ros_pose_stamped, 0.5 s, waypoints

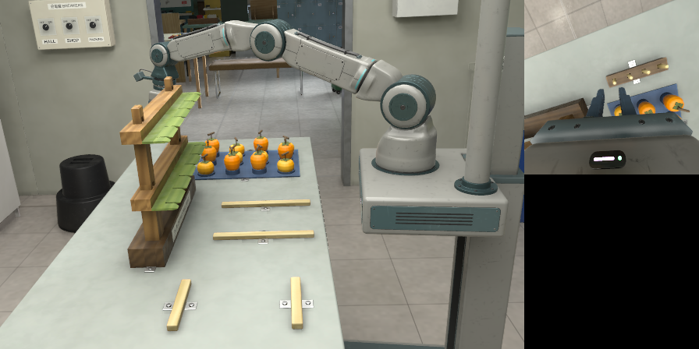R 765 -213 155, 15 0 -99, -12 -99 -2, 26. Base. Camera 211 1263 581, 16 -92 -36, -99 -15 -5
pose: {position: {x: 0.7654, y: -0.2128, z: 0.1546}, orientation: {x: -0.995, y: 0.061, z: -0.077, w: 0.006}}
gripper: {position: 0.0263}
base: {forward: 0.0000, left: 0.0000, turn_left: 0.000}

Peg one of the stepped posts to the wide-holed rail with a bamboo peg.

pose: {position: {x: 0.7751, y: -0.2653, z: 0.0970}, orientation: {x: -0.979, y: 0.174, z: -0.101, w: -0.019}}
